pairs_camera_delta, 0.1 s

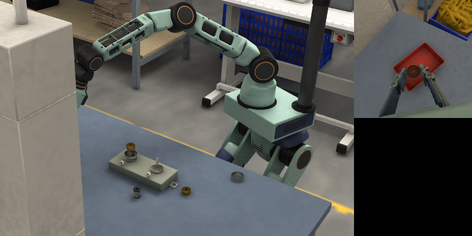R -407 42 1834, -49 81 31, -28 -49 83, 40. Base. Camera 1068, 3 -86 -50

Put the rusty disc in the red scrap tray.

position x=-27 y=+14 z=+16 rotation rx=+0.0 ry=+1.4 rz=+1.6 grip=-5 | base forward=+0 left=+0 turn_left=+0.0
